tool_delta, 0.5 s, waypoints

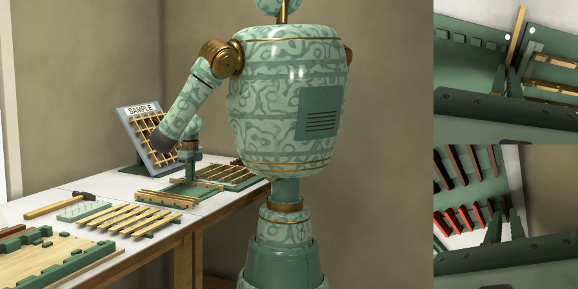R 229 523 2416, 5 100 8, 49 -9 86, 16. L -99 548 2059, 0 100 0, 50 0 87, 6. Base. Camera 569, 0 20 98, 100 0 0

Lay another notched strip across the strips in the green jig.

R500500500 L497514459500500500494 B500500500
